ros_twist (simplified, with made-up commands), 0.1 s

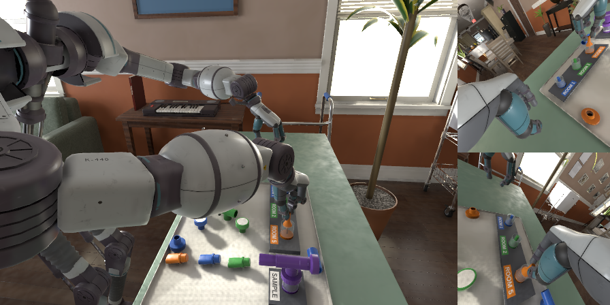R 773 -83 113, 2 2 -100, 65 76 3, 0, tips 21 44 153, 25 70 155, 9 56 79. L 706 300 148, 0 1 -100, -94 35 1, 35, tips 22 -30 153, 30 -86 154, 6 -86 154. Base. Camera 702 -713 592, -14 89 -43, 99 14 -3

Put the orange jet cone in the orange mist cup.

right_twist: {linear: {x: -0.001, y: 0.001, z: -0.023}, angular: {x: 0.00, y: 0.00, z: 0.00}}
right_gripper: {position: 0.000}
right_thumb: {thumb_x: 0.000, thumb_y: 0.000, thumb_z: 0.000}
right_index: {index_x: 0.000, index_y: 0.000, index_z: 0.000}
right_middle: {middle_x: 0.000, middle_y: 0.000, middle_z: 0.000}
left_twist: {linear: {x: 0.000, y: 0.000, z: 0.000}, angular: {x: 0.00, y: 0.00, z: 0.00}}
left_gripper: {position: 0.035}
left_thumb: {thumb_x: 0.000, thumb_y: 0.000, thumb_z: 0.000}
left_index: {index_x: 0.000, index_y: 0.000, index_z: 0.000}
left_middle: {middle_x: 0.000, middle_y: 0.000, middle_z: 0.000}
cmd_vel: {linear: {x: 0.000, y: 0.000}, angular: {z: 0.00}}
